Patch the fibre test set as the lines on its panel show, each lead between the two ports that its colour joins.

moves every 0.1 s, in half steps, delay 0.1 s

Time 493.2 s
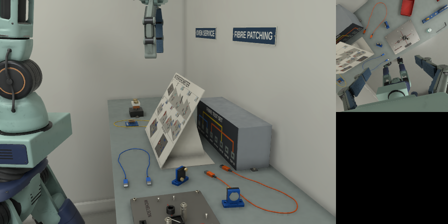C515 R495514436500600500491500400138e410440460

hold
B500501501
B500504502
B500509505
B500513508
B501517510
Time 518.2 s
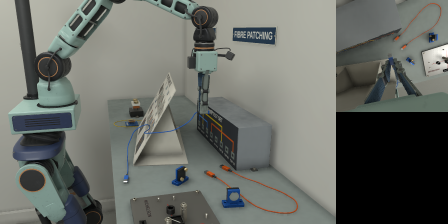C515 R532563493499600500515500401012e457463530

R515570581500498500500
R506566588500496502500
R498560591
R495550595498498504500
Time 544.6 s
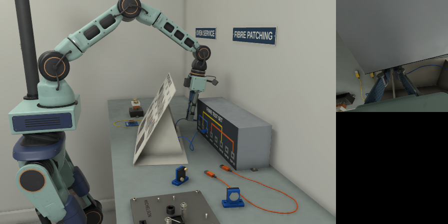C515 R527593576483598497520500402012e465479564

hold
hold
hold
hold
R502506500499498492500
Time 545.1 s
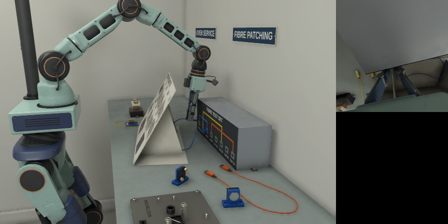C515 R527593576483598497520501402012e465478564

R504512502502498486500
R502514502504498483500
R504514502504498483500
R502514502502500486500
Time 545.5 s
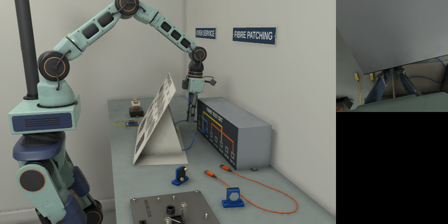C515 R528595576491600498521500402012e463475564

R502512502501500488500
R504506502501500494500
R506502501
R508502501500500500500
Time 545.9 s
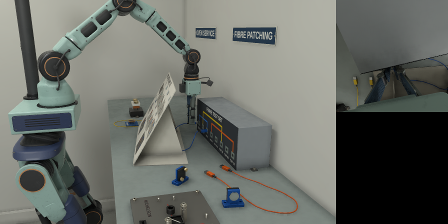C515 R528597576500600500521500402012e460473564

R508502501
R512500503
R516498502
R521498504
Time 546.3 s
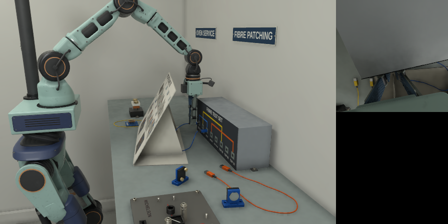C515 R530598576499600500521500402012e462475564

R525498505
R527498507
R531498506
R531498506
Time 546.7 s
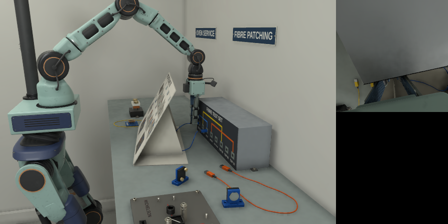C515 R532598577497600499521500402012e464477564

hold
R515498504
R506498501
R500498500
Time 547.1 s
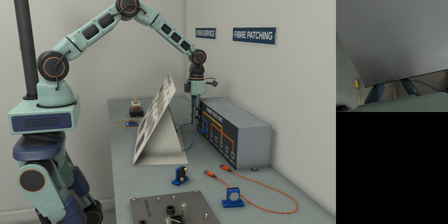C515 R533598577498600499521500402012e464477564

R496498500
R494498499
hold
hold
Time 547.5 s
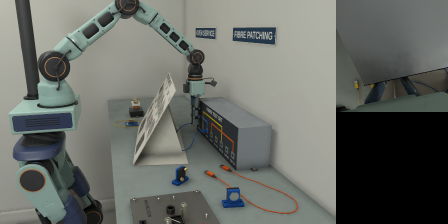C515 R532598577500600500521500402012e463476564

R494496499500500500520
hold
hold
hold
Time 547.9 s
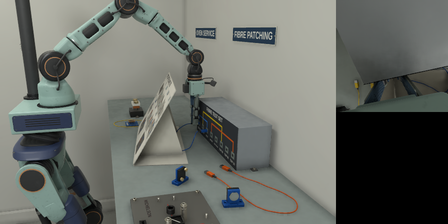C515 R532598577500600500521500402018e462475564

hold
hold
R500498500
R500482500
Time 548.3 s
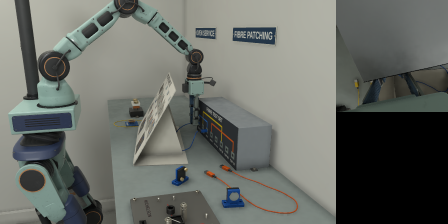C515 R532598577500600500521500402032e462475564

R500460500500502500500
R497436492498508500500
R496424482496514500500
R493422471496524500500
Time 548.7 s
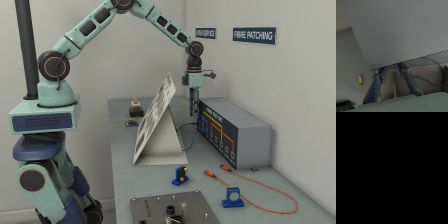C515 R531587576500600499517499402032e459471563

R490428465494532501500
R490440467492534501500
R491452471492536501500
R489460471492536501500
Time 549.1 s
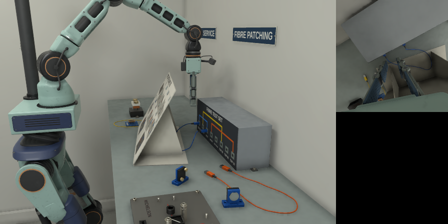C515 R529572569500600495494495400032e452464562

R489462473492536503500
R489466477492536503500
R490470481492536503500
R488470481492536503500
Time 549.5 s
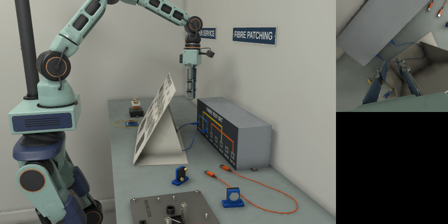C515 R527564563496599490467489406032e449461562

R488472481493536505500
R488474483493536505500
R488476485493536505500
R486474483493536505500
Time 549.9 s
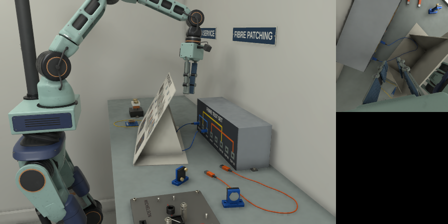C515 R524558559490598486443483420032e448461563

R486474483495536507503
R486476485495536507500
R486476485495536507503
R482474486495536507500e502504504
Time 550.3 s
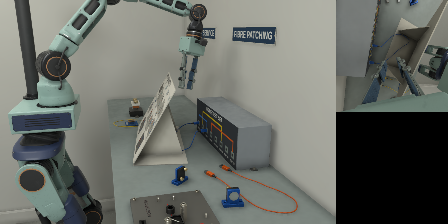C515 R521553556482597485424477440036e449462564

R480472482497536506500e502502502
R480470480497536506500
R477466476497536508505
R475464473497536508500
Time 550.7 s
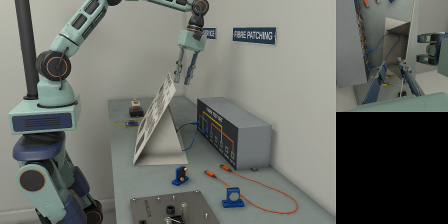C515 R517546552474596489411471464038e449462563

R472466469499534508500
R475470473499532508500
R482480480499528506504
R489488489498520504500
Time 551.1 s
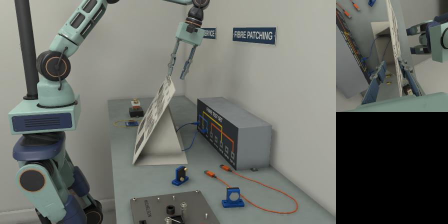C515 R511539546466594496407466488043e448460560

R491494493498514504500
hold
R500500500
hold
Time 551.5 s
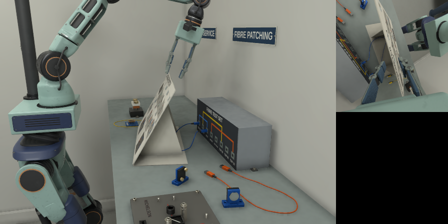C515 R510538545464593498407464496045e449460559

hold
R496506500501500506500
R490514501501500512500
R484528500500500518500
R478538499498500520500
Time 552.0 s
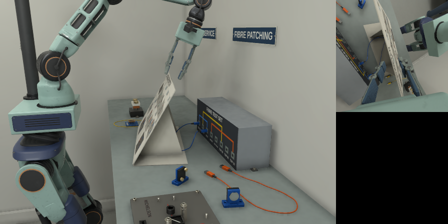C515 R509539545460592498408460496045e451462559

R478540499500500514500
R482532498499500508500
R488516499
R496504502500500500500
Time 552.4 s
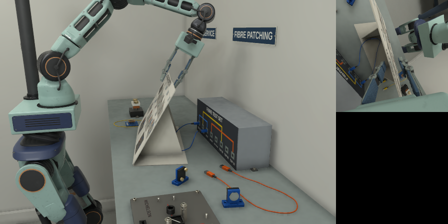C515 R504547544450587498413450496045e455466560

R500500500
R500500500500500500460
R500500500500500500460
R500500500500500500460
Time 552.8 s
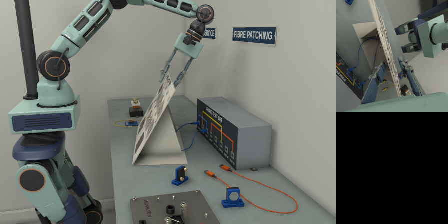C515 R504547544450587498414450496044e455466560

R500500500500500500465
hold
hold
hold
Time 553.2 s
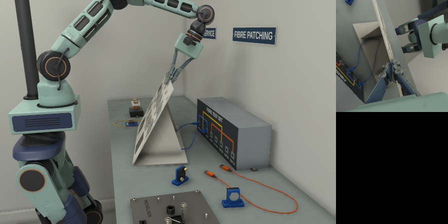C515 R504548544450587498414450496002e455466560

hold
hold
hold
R504496498500498500500
R507496493500496500500
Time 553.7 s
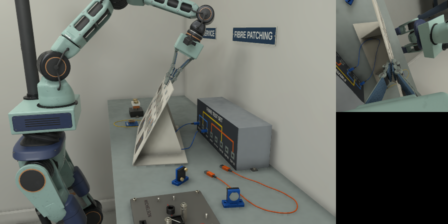C515 R504548544450587498413450496002e455465560

R509496491500494500500
R513498488500492502500
R516498484500490502500
R518498482500488500500
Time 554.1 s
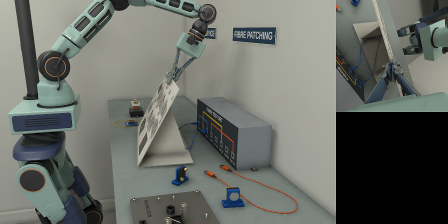C515 R506547542450587495414450491002e456467560

R517496486500488500500
R513498488500492502500
R509502491500494502500
R507502493500496500500
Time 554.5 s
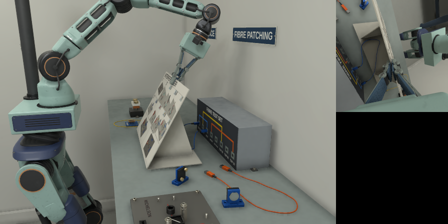C515 R510547539451587492415450485002e459469559

hold
hold
R500500500500498500526
hold
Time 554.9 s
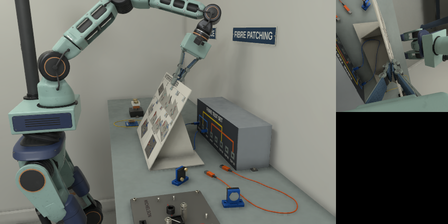C515 R511547539451587491415450483003e459470559

hold
hold
hold
hold
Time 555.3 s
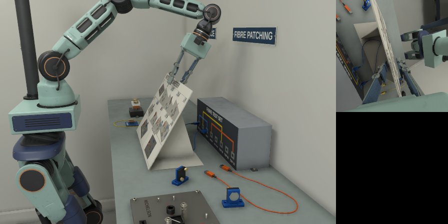C515 R510547539451587490415450483032e459469559

R502498500
R510484501
R519468504
R521460506
R521464506
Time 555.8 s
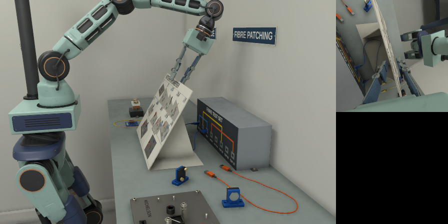C515 R513543539451587490415450483032e461470558

R522478516500494498500
R522496532502486496500
R522512554501478494500
R524524570503472490500
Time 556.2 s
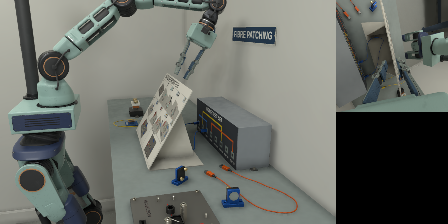C515 R518539544454588488415452476032e463473558

R519534580505468487500
R514540583505464487500
R507544582507464489500
R501546580509464489500
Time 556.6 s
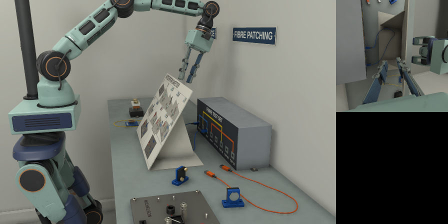C515 R522547562466592480421460454032e459473567

R495548579509464489500
R489550578509464489500
R485554576509464489500
R480556573511466491500e463486530
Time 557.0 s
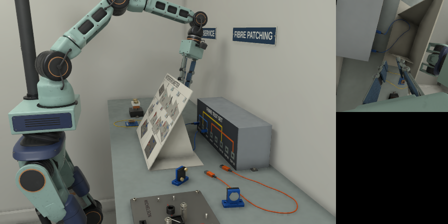C515 R520558579479595478434469431032e453471574

R474558571511466491500
R473560565511464493500
R471562560513464492500
R468562554513464494500
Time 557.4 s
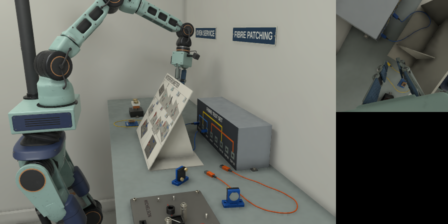C515 R515572594490598482454479414032e446469580

R467558546513464494500
R468558538513466494500
R471550529512468497500
R474542523510472499500
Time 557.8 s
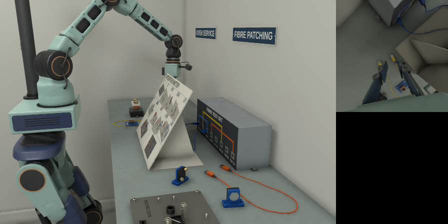C515 R507585604498599489478489403032e442467581

R482532514508478499500
R489520505506486499500
R494508503504494500500
R498502500
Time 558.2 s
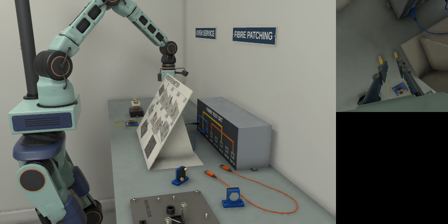C515 R504591606500600494492494400032e442466581

hold
hold
R495510489
R488524479
R485540476
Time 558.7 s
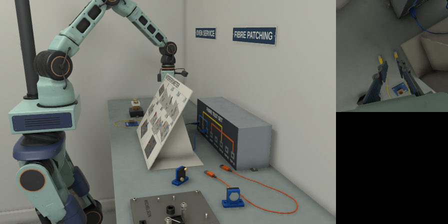C515 R503592606500600495492495400032e442466580

R488552479
R492552487
R498542496
R498532500
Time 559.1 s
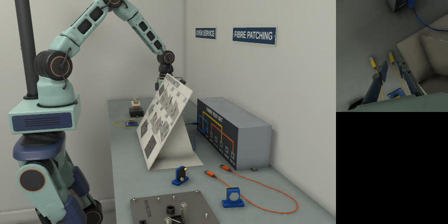C515 R501602601500600495492495400032e445469581

R500522500
hold
R500502500
R500500500500500500468
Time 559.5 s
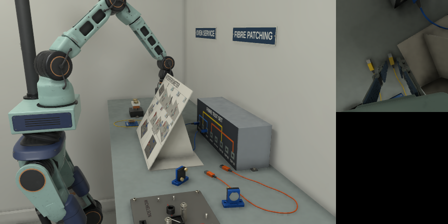C515 R501607601500600495492495400032e447471582

hold
hold
hold
hold
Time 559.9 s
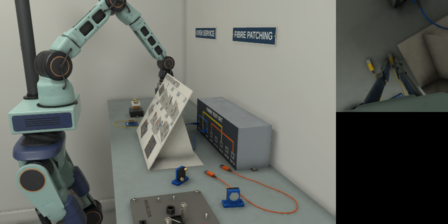C515 R501607601500600495492495400012e447471582

hold
hold
hold
hold
Re512496481
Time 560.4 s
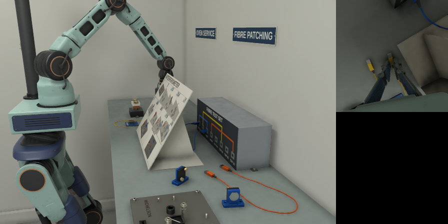C515 R501607601500600495492495400012e447471582

Re520496467
Re520496467
R498490500
R498472502500502500500e496482480
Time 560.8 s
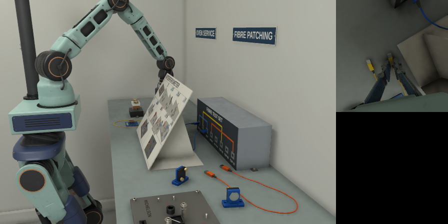C515 R501607601500600495492495400012e450471577

R489452507500504500500e480470482
R471436513500506500500
R449426516500506500500
R432424508500502502500
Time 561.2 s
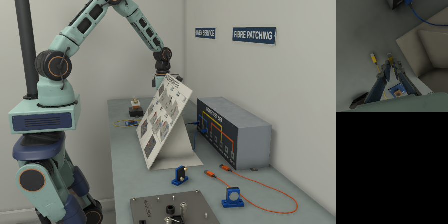C515 R496595603500600495489495401012e445464574

R425422495
R425422480498496502500
R426422472498494502500
R430422472
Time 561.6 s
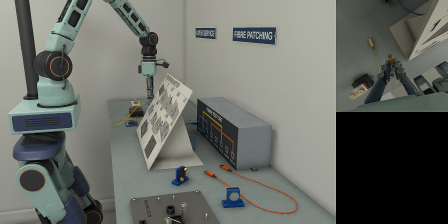C515 R480578601500600495490495401012e430451566

R431418478498496502500
R433416492498494502500
R437414509498492502500
R443414531498494502500
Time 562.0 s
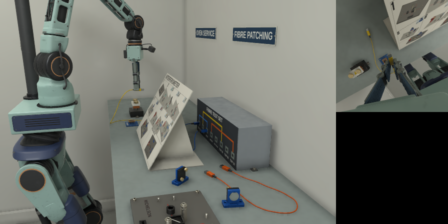C515 R465560598500600495494495400012e413442552

R453416548500494502500
R462416559500494502500
R473414564500494502500
R487412564500494500500
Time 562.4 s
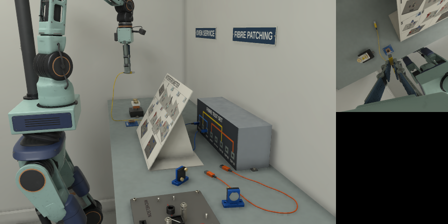C515 R455541608500600495499495400012e405440546

R505410558500494500500
R524406550500494500500
R541408540500494502500
R554410528500494502500
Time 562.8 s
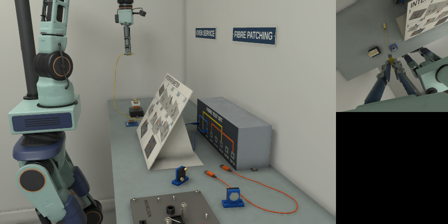C515 R457520620501600495503495400012e407441550

R564412517500496500500
R570414510500496500500
R575420505500494500500
R581430501
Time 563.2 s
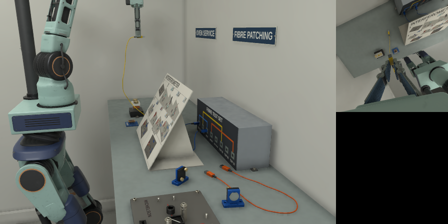C515 R471501623500600495507495400012e415444558

R582452493500496498500
R582480478500494498500
R582512464
R581542452500496498500
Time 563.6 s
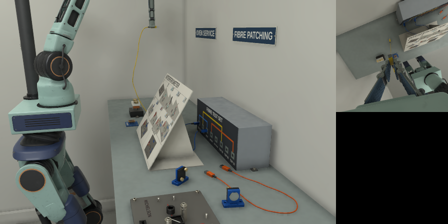C515 R488493620501600495511495401012e427450565

R575560449500496498500
R566570446500496498500
R558576447
R550582446500498498500
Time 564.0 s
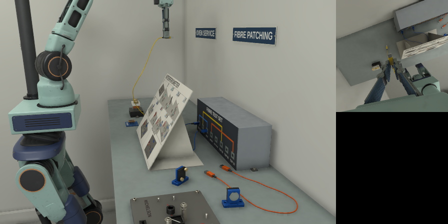C515 R504506609501600495513495401012e432451562

R542584449500496500500
R536588449
R532592450500498500500
R529592450500496500500
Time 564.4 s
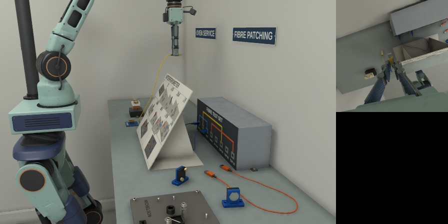C515 R513526597501600495515495401012e435451559

R527592451500496502500
R523594453
R523596451498498504500
R523594451499498506500
